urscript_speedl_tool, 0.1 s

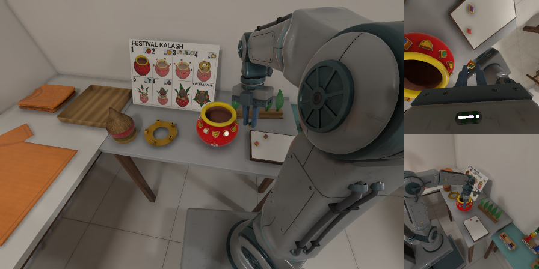R 160 391 378, 10 95 -30, 76 -27 -60, 18. Base. Camera 557, 0 77 64, 100 0 0

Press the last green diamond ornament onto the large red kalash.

speedl(in_tool([-0.108, -0.171, -0.148, -0.05, 0.46, 1.24]), a=5)
rq_move(228)
set_base([0.000, 0.000, 0.00])
